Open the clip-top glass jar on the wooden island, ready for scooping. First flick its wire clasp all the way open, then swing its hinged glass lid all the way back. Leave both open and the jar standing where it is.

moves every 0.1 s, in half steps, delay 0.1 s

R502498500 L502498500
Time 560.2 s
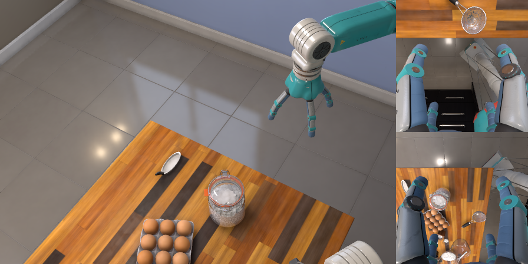C552 R545701421500600500520500402126t500427623i572500623m500572623r428500623e611662447 L546724312500600501480499598126t500573623i573500623m500427623r427500623e585674252

Ri502500499r498500499
Ri509500496r491500496
Ri512500494r488500494
Ri520500488r480500488
hold
Ri512500491r488500491
Ri506500495r494500495
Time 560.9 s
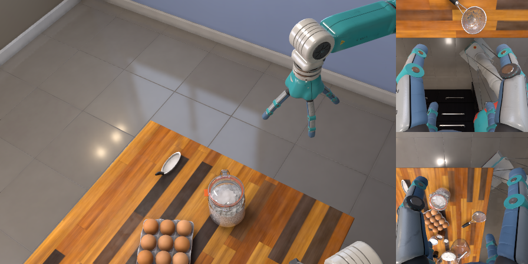C552 R545701421500600500520500402126t500427623i592500612m500572623r408500612e611661447 L546724312500600501480499598126t500573623i573500623m500427623r427500623e585674252

hold
Rt500501500m500499500
R499498494494496503500t500509500m500491500
R493500485485490505500t500512500m500488500
R493500485485490505500t500511500m500489500
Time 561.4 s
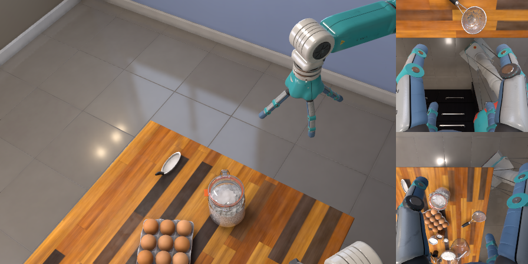C552 R544701421499600499521499402126t500430623i596500609m500570624r404500609e611662448 L546724312500600501480499598126t500573623i573500623m500427623r427500623e585674252

Rt500509499m500490499
R502498498t500507500m500490500
Rt500505500m500489500
Rt500505500m500488500
Rt500506500m500489500
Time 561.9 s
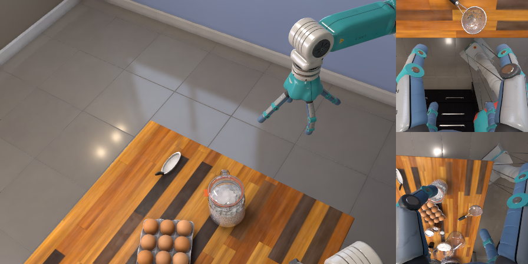C552 R543702418497600492525493403095t500445623i596500609m500553623r404500609e611663449 L546724312500600501480499598126t500573623i573500623m500427623r427500623e585674252

R502498502t500507500m500489500
Rt500508500m500488500
R504496501t500508500m500488500
Rt500508500m500488500
Rt500510500m500488500
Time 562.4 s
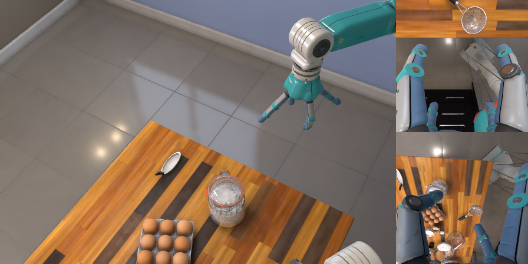C552 R544702419497600492525493403068t500455623i596500609m500537624r404500609e611664449 L546724312500600501480499598126t500573623i573500623m500427623r427500623e585674252

Rt500512500m500494500
Rt500512500m500495500
Rt500512500
R499498496496496501500t500504498m500491497
R498502488490492502500t500499500m500499500
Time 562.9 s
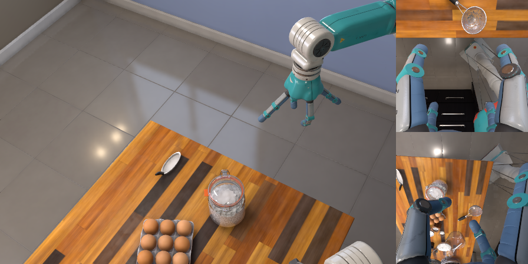C552 R544702419497600492525493403042t500471623i596500609m500526624r404500609e611664449 L546724312500600501480499598126t500573623i573500623m500427623r427500623e585674252

R497504480482488503500t500504499m500495498
R493504471473482507500t500511497i498500502m500489495r502500502e498514513
R489504461465478510500t500517494i495500504m500481491r505500504e498516514
R488500451458476513500t500499501i500500499m500505502r500500499e497522519
R483494446450474519500t500494503i502500498r498500498e496528523
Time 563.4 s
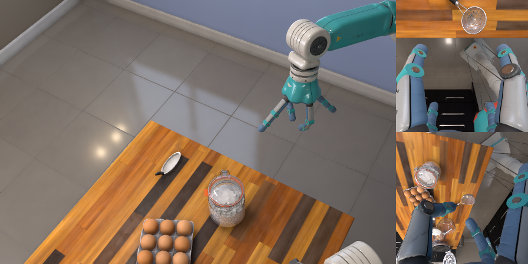C552 R541703411495596472539476411019t500481620i595500610m500514619r405500610e610667452 L546724312500600501480499598126t500573623i573500623m500427623r427500623e585674252

R478484445443474524500e497534527
R474472446436476531500e495542531
R471458450431482536500e498546533
R463446462430490540500e498552533
R454436480431502544500e497554531
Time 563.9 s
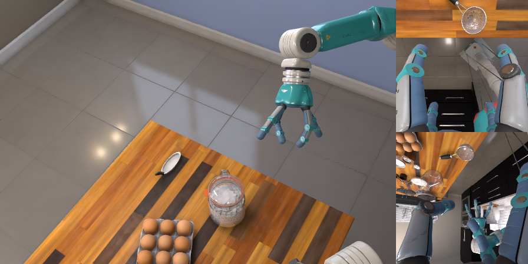C552 R535697395487564424566449445035t500476623i597500608m500524623r403500608e609676459 L546724312500600501480499598126t500573623i573500623m500427623r427500623e585674252

R445432501431514544500e499560531
R437434525432526544500
R430446553438540539500
R424466576444550530500e503572528
R421492595452558518500e502574524
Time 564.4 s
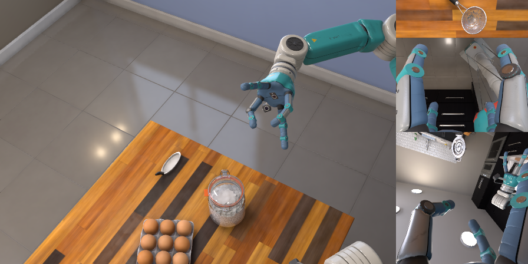C552 R518679398458497409581453465035t500476623i597500608m500525623r403500608e609692467 L546724312500600501480499598126t500573623i573500623m500427623r427500623e585674252

R421524605462562504500e505572519
R428558610472562489500e505578515
R439590604479558475500e510574512
R452618589488550466500e512572508
R467640569496538456500
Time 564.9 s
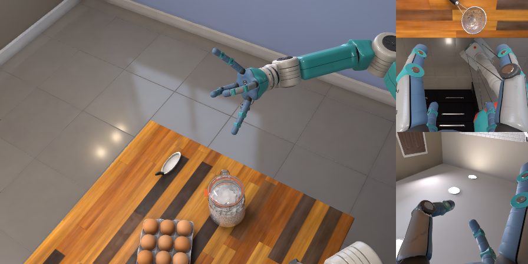C552 R496689427417473451554438443036t500476623i597500608m500525623r403500608e610711472 L545725312500600501480499598126t500573623i573500623m500427623r427500623e585674252

R480646548504526451500e502568500
R489636528510516450500e499560496
R496618511514506453500e493550493
R502604500517496457500e484542491
R509592490518490460500e484534491
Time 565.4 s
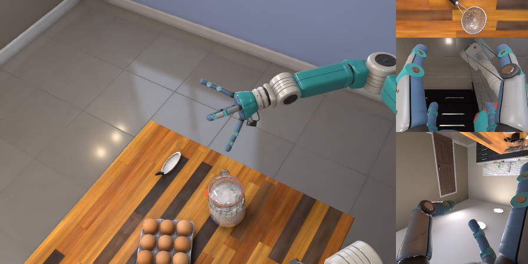C552 R489727439405515471509427432036t500476623i597500608m500525623r403500608e610728472 L546724312500600501480499598126t500573623i573500623m500427623r427500623e585674252

R513580482514484465500e482530489
R518570475511480470500e482526489
R522556472510480474500e486522490
R522548472508480478500e486520490
R520536474505480483500e488516492
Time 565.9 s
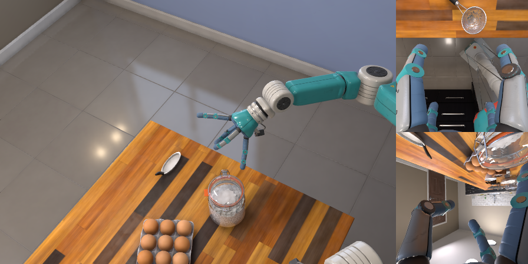C552 R493750433420547462498435424036t500476623i597500608m500525623r403500608e606736469 L546724312500600501480499598126t500573623i573500623m500427623r427500623e585674252

R516526477504484487500e491512493
R513516483502488489500e493508495
R510508488501492494500
R505502495502496498500
hold
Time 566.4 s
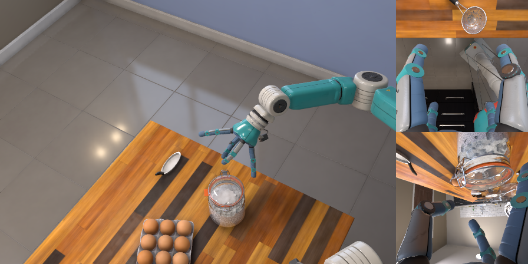C552 R497757428432557454502438421036t500476623i597500608m500525623r403500608e604739467 L546724312500600501480499598126t500573623i573500623m500427623r427500623e585674252

hold
hold
hold
hold
R502496500
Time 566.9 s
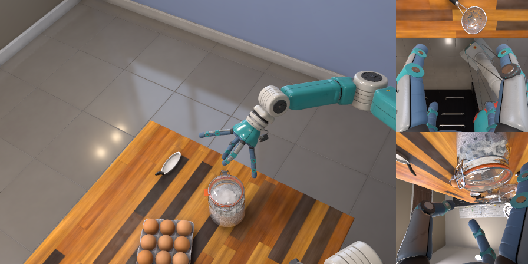C552 R497757427432557454502439421036t500476623i597500608m500525623r403500608e603739467 L546724312500600501480499598126t500573623i573500623m500427623r427500623e585674252

hold
hold
R502502500
R502524502
R501548504
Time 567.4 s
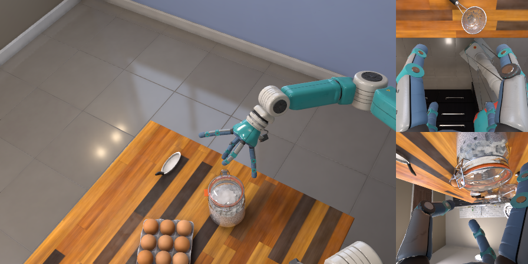C552 R497758427432557454502439421036t500476623i597500608m500525623r403500608e603739467 L546724312500600501480499598126t500573623i573500623m500427623r427500623e585674252

R500554502
R502546500
R502532500
R502520500
hold
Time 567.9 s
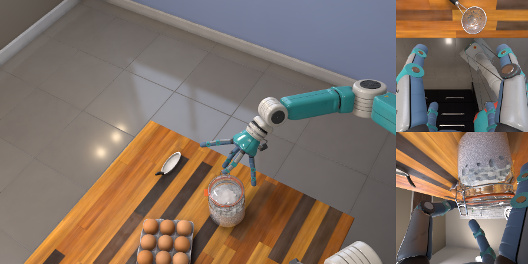C552 R497770428432557454502439421036t500476623i597500608m500525623r403500608e604746465 L546724312500600501480499598126t500573623i573500623m500427623r427500623e585674252

R502500500
hold
hold
R502498500t500508500m500491500
Rt500512500m500488500
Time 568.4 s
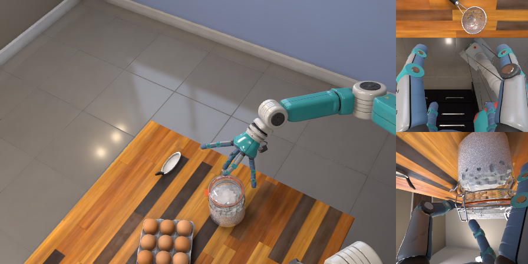C552 R497771428432557454502439421036t500476623i597500608m500525623r403500608e605747465 L546724312500600501480499598126t500573623i573500623m500427623r427500623e585674252

Rt500512500m500488500
Rt500506498i498500501m500490496r502500501
Rt500510494i495500504m500483491r505500504
Ri495500504m500485491r505500504
Rt500507497i495500504m500489495r505500504
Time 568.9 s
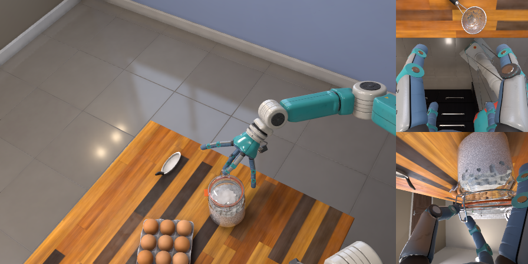C552 R497772427432557454502439421013t500487622i595500609m500513623r405500609e605747465 L545724312500600501480499598126t500573623i573500623m500427623r427500623e585674252

Rt500509496i495500504m500485492r505500504
Rt500511495i495500504m500481489r505500504
Rt500512493i494500504m500480487r506500504
Rt500513493i494500504m500479487r506500504
Rt500510495i494500504m500487492r506500504
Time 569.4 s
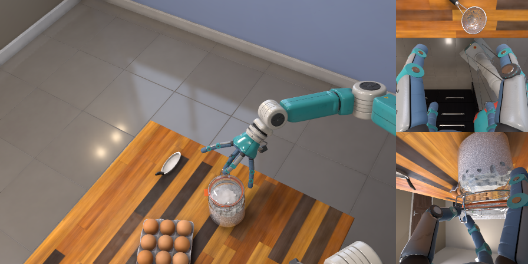C552 R497772428432558454502439421001t500491620i588500615m500506619r412500615e605747465 L545724312500600501480499598126t500573623i573500623m500427623r427500623e585674252

Rt500507496i494500503m500490493r506500503
Rt500506497i494500503m500491494r506500503
Rt500504498i494500503m500493496r506500503
Rt500503499i495500502m500496497r505500502
R502496500500500500500t500502499i496500502m500497498r504500502
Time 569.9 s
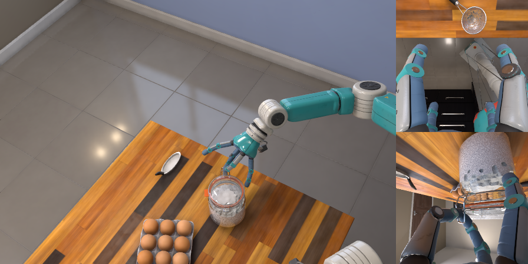C552 R497772428432558454502439421000t500493620i579500620m500505619r421500620e605747465 L545724312500600501480499598126t500573623i573500623m500427623r427500623e585674252

hold
hold
hold
R502496500500500500500
hold
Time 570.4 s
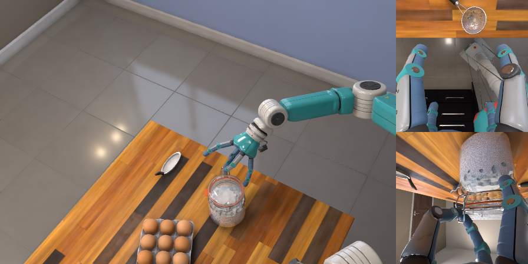C552 R497772428432558455501439420000t500492620i575500622m500505620r425500622e605747465 L545724312500600501480499598126t500573623i573500623m500427623r427500623e585674252

hold
hold
hold
R502496498498500500500t500499500i503500499m500499499r497500499
Rt500491502i510500495m500509502r490500495
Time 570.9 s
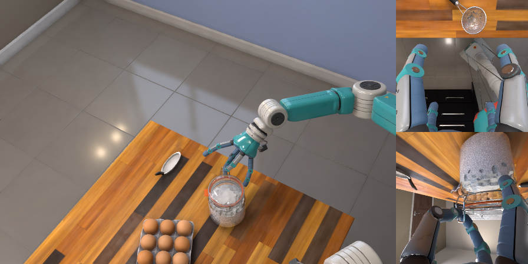C552 R497772428432558455501440420000t500492620i575500622m500505620r425500622e605746465 L545724312500600501480499598126t500573623i573500623m500427623r427500623e585674252

R503494508500500500500t500483503i518500489m500520503r482500489
R503496520504500499500t500481503i515500490m500522503r485500490
R502504534508502499500t500486501i511500492r489500492
R503512542510502498500i507500494m500511500r493500494
R503520542510502498500
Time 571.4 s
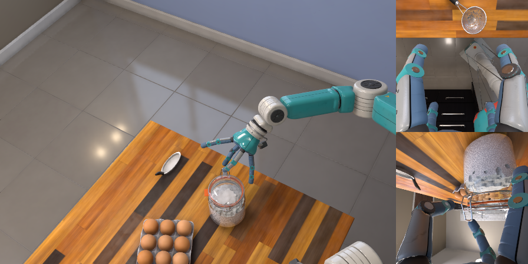C552 R497772432432559457501441419039t500474623i592500612m500526623r408500612e605746465 L546724312500600501480499598126t500573623i573500623m500427623r427500623e585674252

R502528538510502496500m500502500
R503538528508502497500m500499500
R501542518506500497500
R501544508503500495500
R502542498501500496500
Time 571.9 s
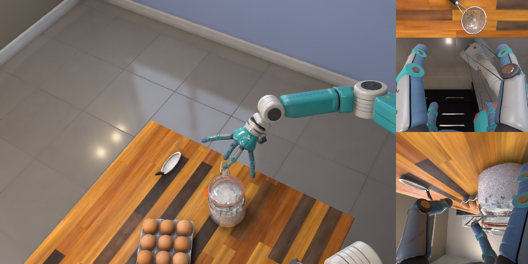C552 R497781441434564462498448415045t500471623i596500608m500530623r404500608e605747465 L546724312500600501480499598126t500573623i573500623m500427623r427500623e585674252

R504540489497502496500
R503534483495502495500
R503524481495502495500
R503514483495504495500
R503506491
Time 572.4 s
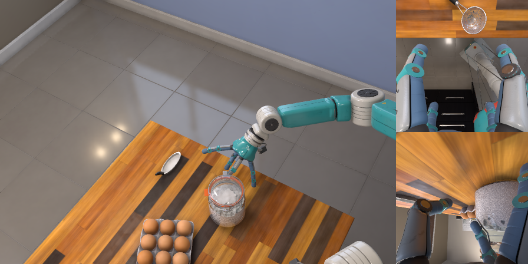C552 R497792438436567461495446416045t500471623i596500608m500529623r404500608e604752462 L546724312500600501480499598126t500573623i573500623m500427623r427500623e585674252

R504500497
R503490506498498500500
R502478514498498502500m500502501
R501458516497500505500
R502444512495502505500
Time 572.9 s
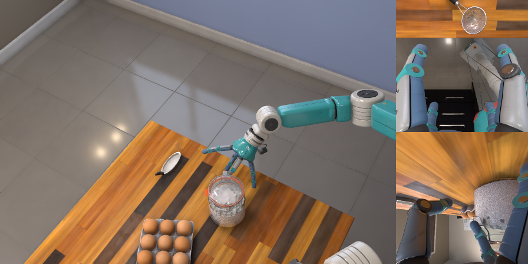C552 R497791439436566460494444417044t500471623i596500608m500528623r404500608e605752462 L545725312500600501480499598126t500573623i573500623m500427623r427500623e585674252

R500438502493502505500
R500440488493500505500
R500444476493500505500
R502452465495500505500
R502468463495500505500
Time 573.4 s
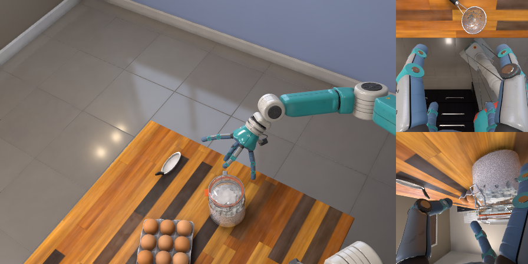C552 R497774436433560457496438421045t500471623i596500608m500529623r404500608e606747465 L545724312500600501480499598126t500573623i573500623m500427623r427500623e585674252

R500480467e500494502
R501490482498500502500e500494502
R501494494
hold
hold
